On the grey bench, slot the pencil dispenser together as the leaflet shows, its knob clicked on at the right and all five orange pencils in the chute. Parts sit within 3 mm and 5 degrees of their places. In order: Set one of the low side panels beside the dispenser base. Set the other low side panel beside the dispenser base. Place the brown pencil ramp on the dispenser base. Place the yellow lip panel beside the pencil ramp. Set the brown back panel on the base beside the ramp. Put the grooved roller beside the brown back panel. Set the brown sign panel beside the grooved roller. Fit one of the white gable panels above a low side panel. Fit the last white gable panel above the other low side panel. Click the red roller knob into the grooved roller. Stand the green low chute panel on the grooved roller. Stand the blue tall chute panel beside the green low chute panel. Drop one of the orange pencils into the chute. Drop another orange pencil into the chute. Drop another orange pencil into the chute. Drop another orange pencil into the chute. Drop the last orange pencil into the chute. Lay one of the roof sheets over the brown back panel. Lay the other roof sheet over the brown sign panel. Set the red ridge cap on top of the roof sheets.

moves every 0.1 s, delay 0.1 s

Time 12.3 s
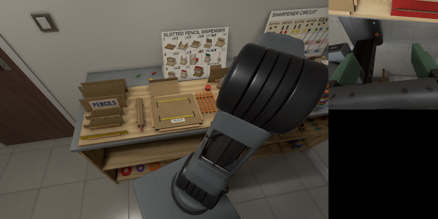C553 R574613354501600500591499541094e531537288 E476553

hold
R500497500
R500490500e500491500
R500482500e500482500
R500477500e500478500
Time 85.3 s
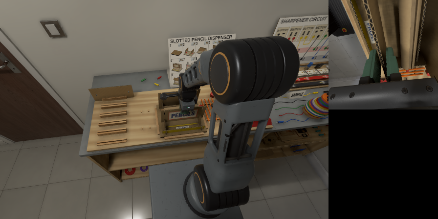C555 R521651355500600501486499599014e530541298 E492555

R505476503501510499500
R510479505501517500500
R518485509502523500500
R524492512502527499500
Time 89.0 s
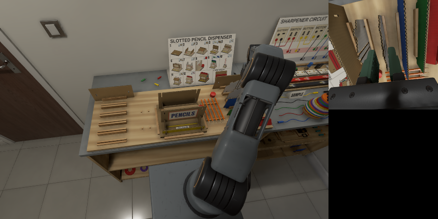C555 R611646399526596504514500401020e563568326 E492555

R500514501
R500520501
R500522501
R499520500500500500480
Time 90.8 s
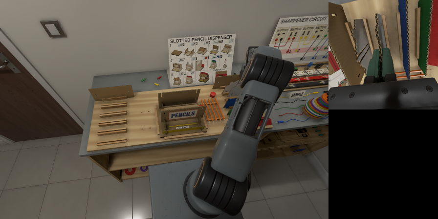C555 R611646399526596504514501401004e563569326 E492555

R495447498500498500500
R485456496500494500500
R474469493500490500500
R460482490499485499500
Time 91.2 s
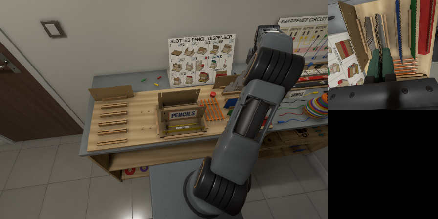C555 R608624398526596506519501402004e559560321 E492555

R450492487499481500500
R445497486500478500500
R444499485500478500500
R442499484499478501500
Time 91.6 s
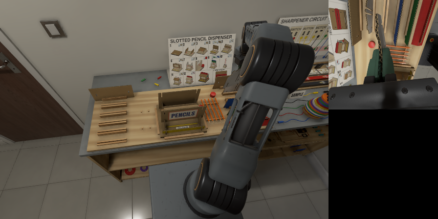C555 R588619393525596512545500410004e549549310 E492555

R441499484499477501500
R442499484500477501500
R442500485500477501500
R443500485500478500500
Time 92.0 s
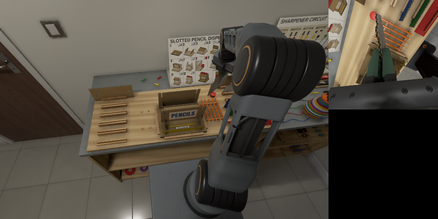C555 R562619385519596520572500431004e540541298 E492555

R441500485500477500500
R442499485499478501500
R442499485499477501500
R442499485500477501500
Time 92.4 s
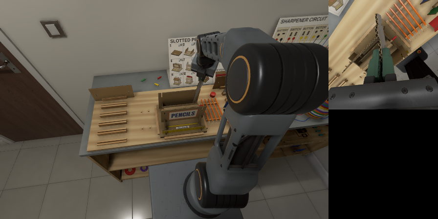C555 R537619378512596524591499459004e534538289 E492555

R441499484500478501500
R443500484499478501500
R444501486499478500500
R452503488500482500500
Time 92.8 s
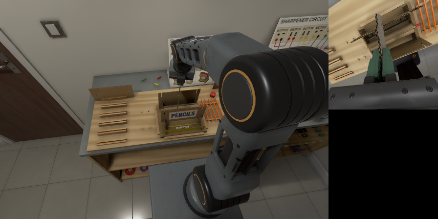C555 R513619371503596527600499492004e531537284 E492555

R463504491500486501500
R478505494500491501500
R490505498500496501500
R497503500
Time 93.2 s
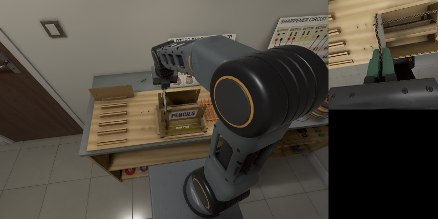C555 R496620367497596527599499513004e528537284 E492555

hold
hold
R499501500
R499502501
R500504501
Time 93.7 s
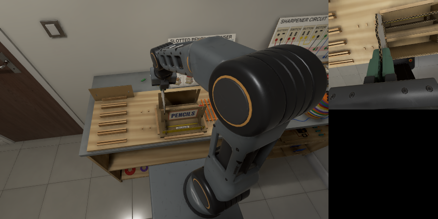C555 R495621367497596527599500514004e528537284 E492555

R500505501500499500500
R500506500
R500506500
R500505500
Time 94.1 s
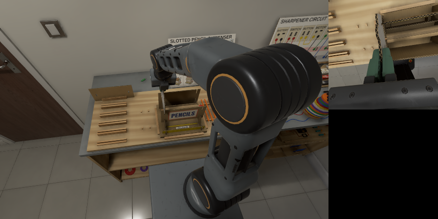C555 R495623367496596527599500515004e527537285 E492555

R500505500
R500506500
R500506500
R500506500
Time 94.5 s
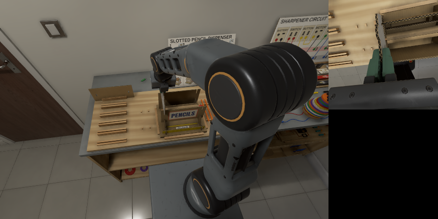C555 R495626367496596527599500515004e527538286 E492555

R500505500
R500505500
R500506500
R500506500
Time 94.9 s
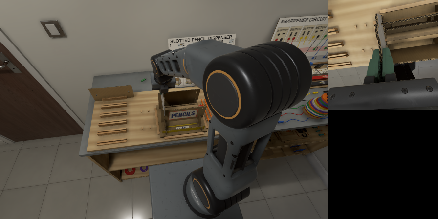C555 R495628367496596527599500515004e527538287 E492555

R500505500
R501505500
R501506500
R500506500
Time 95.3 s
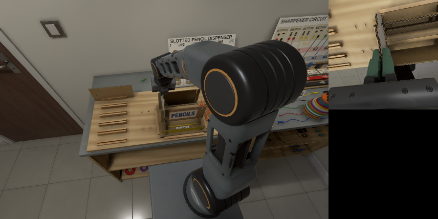C555 R495631367496596527599500515004e526538289 E492555

R500505500
R500505500
R500506500
R500506500
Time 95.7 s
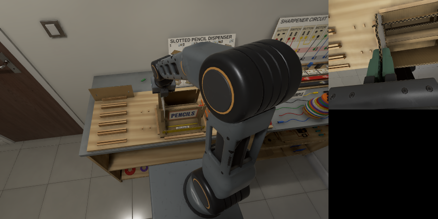C555 R495633367496596527599500515004e525539290 E492555

R500505500
R500505500
R500506500
R500506500
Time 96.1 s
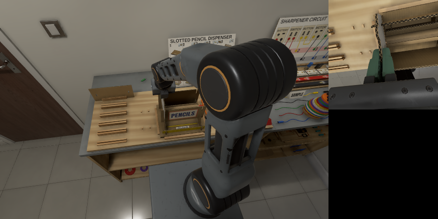C555 R495636367496596527599500515004e525539291 E492555

R500505500
R500505500
R500506499
R500506499
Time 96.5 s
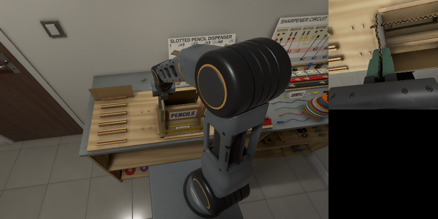C555 R495638367496596527599500515004e524540293 E492555

R500505500
hold
R500503500
hold
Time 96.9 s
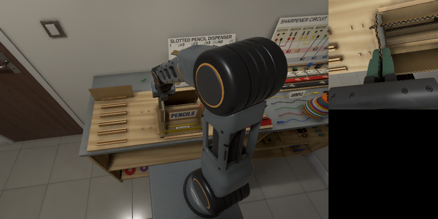C555 R495640367496596526599500515004e524540294 E492555

hold
R500500500500500500500
hold
hold
hold
R500500500500500500510
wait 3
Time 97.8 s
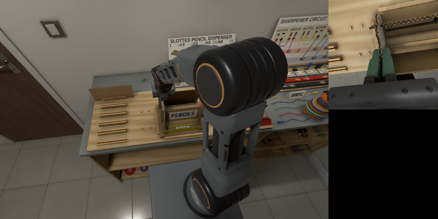C555 R495640367497596526599499515007e524540293 E492555

hold
hold
R500499500
R500496500
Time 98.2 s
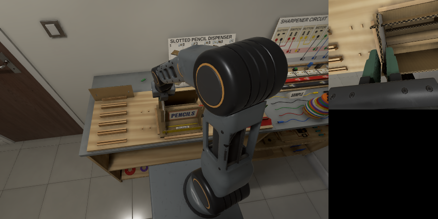C555 R495640367497596526599499515014e524540293 E492555

R500491500
R500482500500501500500
R502474501500503500506
R507471503500506500500
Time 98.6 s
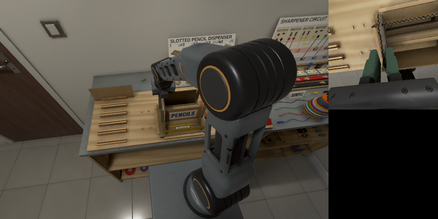C555 R495634367497596526599499514014e525539291 E492555

R516472507500510500500
R529479512500514500500
R541487516500517500500
R549494520500519500500
